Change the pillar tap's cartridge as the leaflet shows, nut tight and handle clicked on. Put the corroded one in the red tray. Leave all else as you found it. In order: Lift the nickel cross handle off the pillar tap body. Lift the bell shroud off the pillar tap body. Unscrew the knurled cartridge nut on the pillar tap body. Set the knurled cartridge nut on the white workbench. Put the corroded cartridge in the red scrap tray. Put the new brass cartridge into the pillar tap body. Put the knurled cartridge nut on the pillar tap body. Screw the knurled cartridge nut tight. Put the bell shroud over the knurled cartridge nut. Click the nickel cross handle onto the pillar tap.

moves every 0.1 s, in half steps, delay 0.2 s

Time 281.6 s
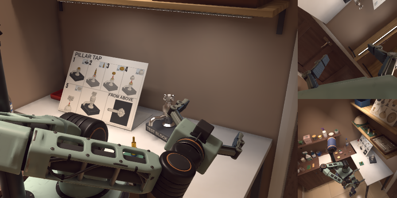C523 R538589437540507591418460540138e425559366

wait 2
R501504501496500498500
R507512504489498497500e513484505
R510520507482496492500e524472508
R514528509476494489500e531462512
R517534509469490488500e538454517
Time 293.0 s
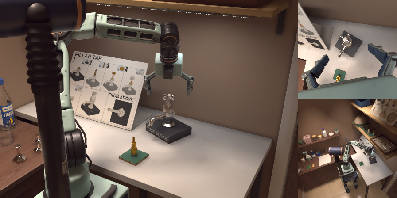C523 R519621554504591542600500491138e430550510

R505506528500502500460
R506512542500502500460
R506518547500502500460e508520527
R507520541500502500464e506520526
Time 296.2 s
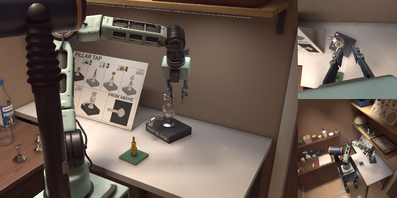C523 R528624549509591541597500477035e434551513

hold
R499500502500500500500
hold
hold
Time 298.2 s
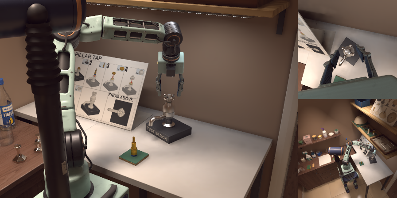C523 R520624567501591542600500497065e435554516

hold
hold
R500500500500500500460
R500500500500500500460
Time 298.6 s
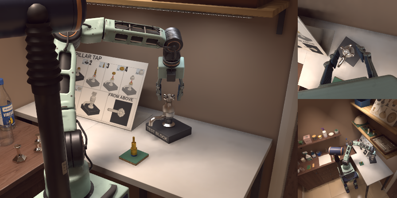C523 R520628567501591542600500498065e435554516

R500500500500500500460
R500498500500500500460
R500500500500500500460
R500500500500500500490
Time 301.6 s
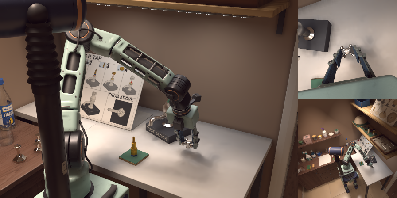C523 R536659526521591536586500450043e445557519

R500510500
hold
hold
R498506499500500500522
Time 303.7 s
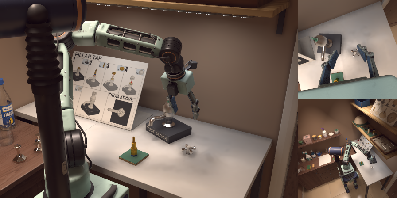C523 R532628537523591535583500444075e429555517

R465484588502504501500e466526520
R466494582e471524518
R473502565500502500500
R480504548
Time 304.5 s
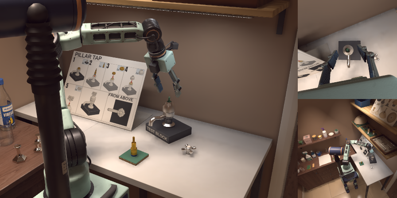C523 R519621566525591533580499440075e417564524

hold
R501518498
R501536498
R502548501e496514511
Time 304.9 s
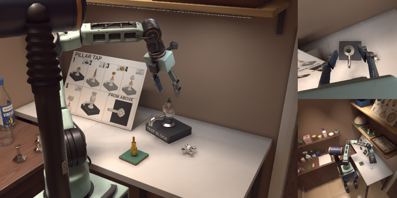C523 R519622567525591533580500440075e416564523

R500554500e495518513
R500548500e497514510
R500538500e498508508
R501528498e499506506
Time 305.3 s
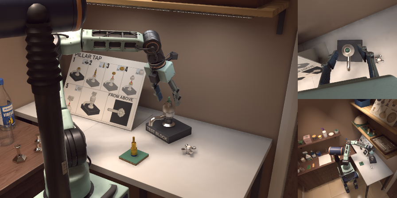C523 R519633566525591533580500440075e416567525

R500520500e498506503
hold
hold
R500500500500500500460
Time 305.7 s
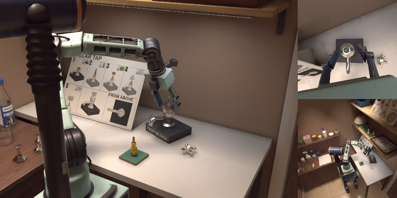C523 R519638566525591533580500440075e416568527

R500500500500500500460
R500500500500500500460
R500500500500500500460
R500500500500500500460
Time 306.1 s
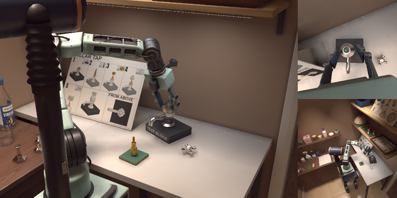C523 R519638566525591533580500440060e416568527

R500500500500500500490
R500500500500500500490
R500500500500500500490
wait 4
R500476500
R500452500
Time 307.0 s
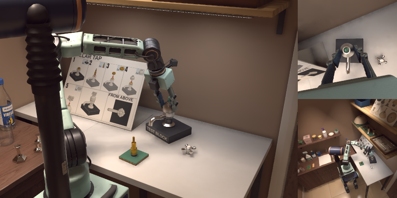C523 R519638566525591533580500440051e416568527

R498436499502502501500e501486489
R502432501e503488490
R512446502
R529466502500502500500
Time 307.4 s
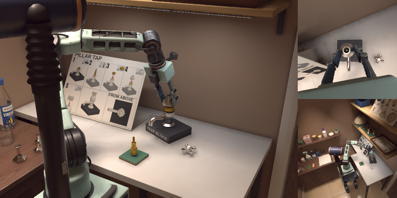C523 R519629566525591533580500440051e416566525

R554492505
R574518507500502500500e566508525
R586540509501504498500e574520532
R582554509501504498500e570526530
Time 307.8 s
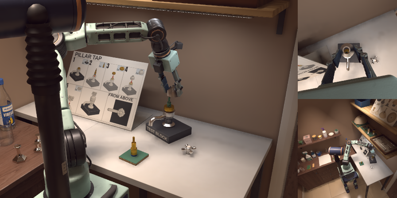C523 R525621567525591533579500439051e422564525

R576568508501504498500e564532529
R567578508501504498500e556536527
R553586507501504498500e543540526
R539588504501504498500e532540525
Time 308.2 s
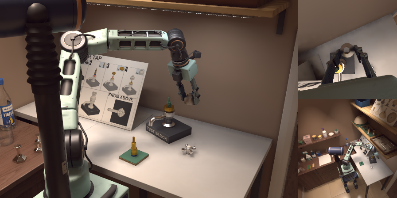C523 R543633569526591532577500437051e439570532

R524584502e521536521
R513576501501502498500e512530516
R506562501e507524513
R502552501e503520511
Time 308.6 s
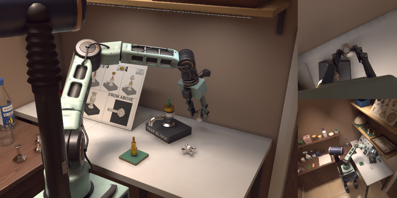C523 R552651570527591532576500435051e447578537

R500536500
R499526497
R499512497500502500500
hold
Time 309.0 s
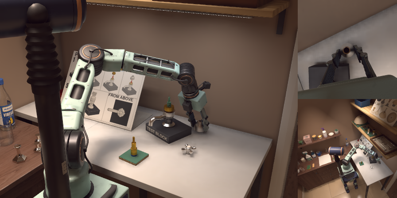C523 R553663571527591532575500434051e449583540

hold
R499504502499500502524
hold
hold
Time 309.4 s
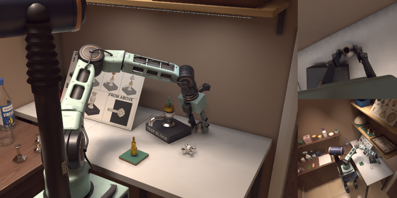C523 R553664570528591532575500434051e449583540

hold
hold
hold
R500496500
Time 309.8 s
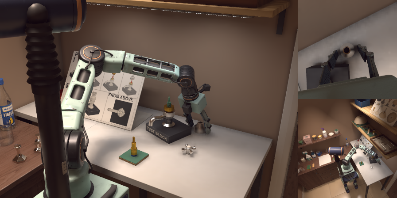C523 R553665570527591531575500434075e449583540

R500476500
R500454500502504501484
R500448500511530513500e502484492
R500454500520558530500e511492492
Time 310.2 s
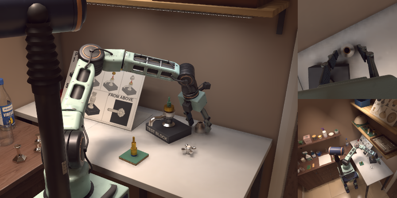C523 R553661571527591531575501433075e449582540

R500460500523572536500e518492492
R498464499523574536500e516492493
R496466500522576538500e517492494
R496470500520574539500e517492494
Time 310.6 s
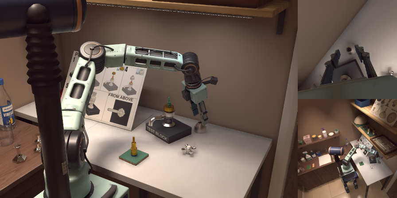C523 R553651570522592533537524410059e450580538

R496470500519576540500e518492492
R493470501517576539500e516494493
R493472501517576539500e513494493
R491472500516576541500e514494492
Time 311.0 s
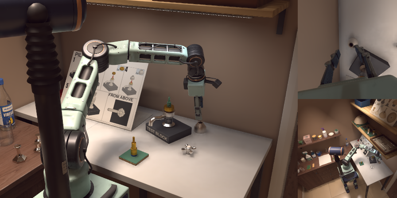C523 R552644570515592535474538411059e454578536

R488472500513576542500e511494492
R487472499512576541500e509492491
R484472500511576543500e507490492
R479470500509576542500e504490493
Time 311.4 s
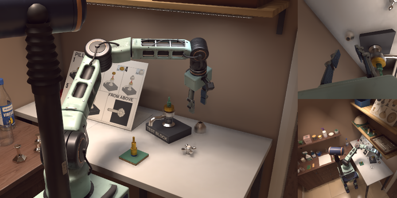C523 R550638570508592538420529447059e457577535

R475468500507572541500e497488494
R466466499506562535500e488486493
R446462498503538523500e460478494
R426462497e436474492
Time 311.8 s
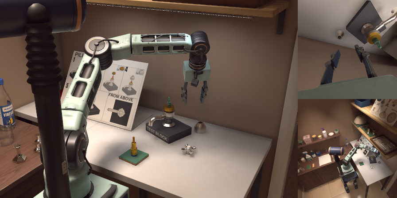C523 R545631570502592540400502501059e457574533

R416468499e421474490
R419478498e423480491
R436488499
R455496498
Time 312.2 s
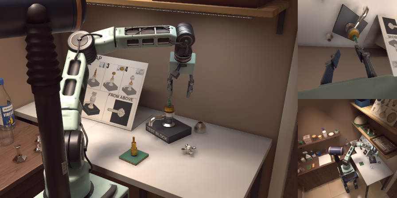C523 R529624570501591541401496511059e444569531

R476500498
hold
hold
hold
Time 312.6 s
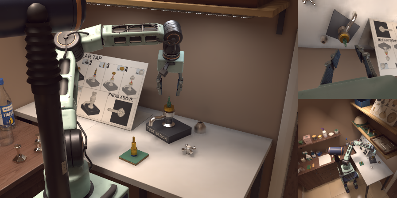C523 R520622569501591541401496511059e433567530

R501518498487524511500
R501536498475550520500
R500544500468564521500e510556540
R499540497468568516500e512562541
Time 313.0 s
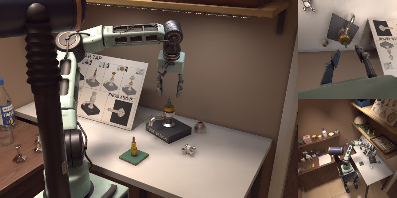C523 R521625569500594535403491524059e434568531

R499540497467570514500e516560537
R501538498469566510500e519554531
R500532500476550505500e515542522
R500524500485532503460e509528512
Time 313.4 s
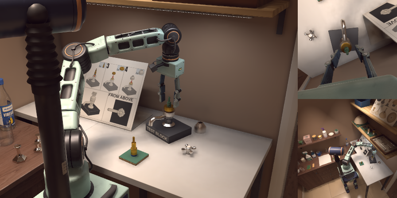C523 R520634568500600510429493570059e437581539

R498512499495516502460e503514506
R501502498500504500460
R500498500500500500460
R499500502500500500460
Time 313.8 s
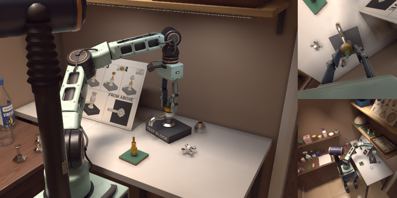C523 R520638568500600500446500584046e439588543

R499500502500498500490
R499500502500498500490
R500500500500500500490
hold
hold
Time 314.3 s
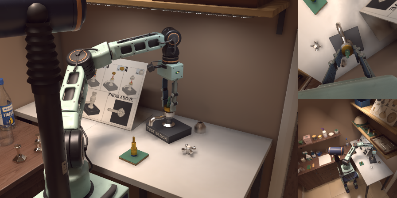C523 R521638568500600500446500584042e439588543

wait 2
R499500502500454500500
R499500502500408500500e497480489
R499500502500392500500
R500500500500390500500e498476487
R500500500500390500500
